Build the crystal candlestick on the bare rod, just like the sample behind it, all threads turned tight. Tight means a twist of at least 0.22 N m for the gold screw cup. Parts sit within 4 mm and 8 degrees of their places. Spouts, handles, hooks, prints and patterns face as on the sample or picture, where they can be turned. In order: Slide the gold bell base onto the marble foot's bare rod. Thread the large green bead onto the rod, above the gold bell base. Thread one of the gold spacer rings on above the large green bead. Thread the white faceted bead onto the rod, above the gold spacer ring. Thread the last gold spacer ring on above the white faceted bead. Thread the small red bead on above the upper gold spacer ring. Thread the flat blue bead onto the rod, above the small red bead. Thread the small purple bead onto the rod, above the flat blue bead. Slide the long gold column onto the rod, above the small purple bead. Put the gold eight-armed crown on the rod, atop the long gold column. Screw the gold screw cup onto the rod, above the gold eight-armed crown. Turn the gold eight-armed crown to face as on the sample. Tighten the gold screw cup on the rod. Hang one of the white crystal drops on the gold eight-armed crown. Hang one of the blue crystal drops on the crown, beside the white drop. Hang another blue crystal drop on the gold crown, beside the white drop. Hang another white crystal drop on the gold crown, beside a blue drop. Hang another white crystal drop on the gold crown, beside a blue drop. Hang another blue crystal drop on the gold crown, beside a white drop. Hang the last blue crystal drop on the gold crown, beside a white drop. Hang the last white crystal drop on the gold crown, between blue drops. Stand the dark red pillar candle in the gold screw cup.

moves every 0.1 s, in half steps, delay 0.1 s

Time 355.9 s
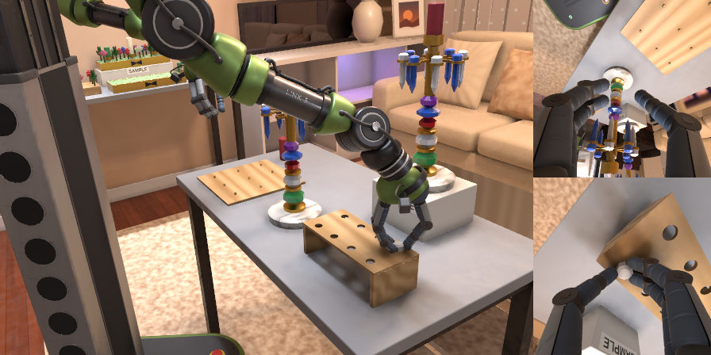C522 R557610430502600500401502513012t500486645i512515647m488515647e468506422 L464564532531594486543500590031t500525645i512476647m488476647e364484554

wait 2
R500478500
R500450500
R500412500
R497382501
R495362504500496500500
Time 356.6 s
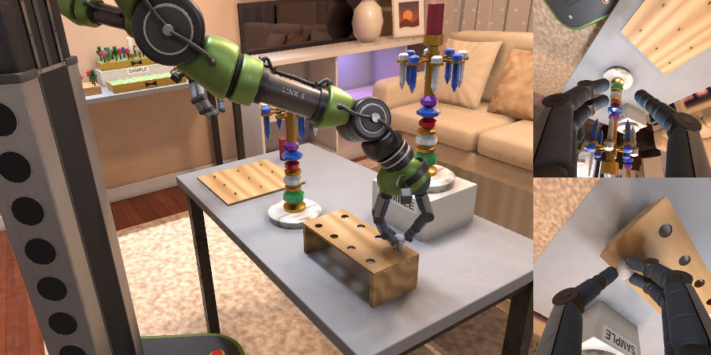C522 R557604430502600500401502513012t500486645i512515647m488515647e463508422 L464564531531594486543500590031t500525645i512476647m488476647e364484554

R490356513500492500500
R475376539500486500500
R456400569500482500500
R440418592500480500500
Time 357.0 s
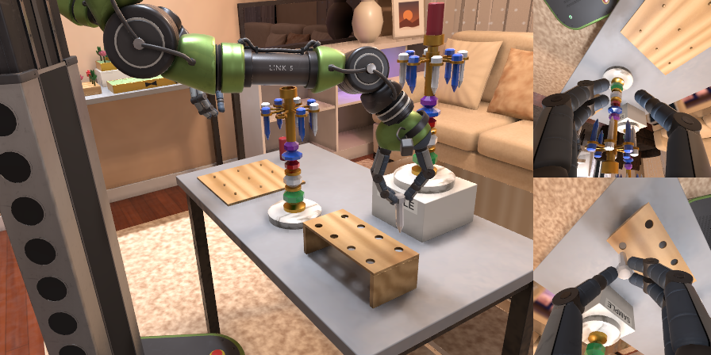C522 R556582431502600500401502510012t500486645i512515647m488515647e453511421 L464564531531594486543500590031t500525645i512476647m488476647e364484554

R431422604500478500500
R429420604500478500500
R427416603502476501500
R426414601501476503500
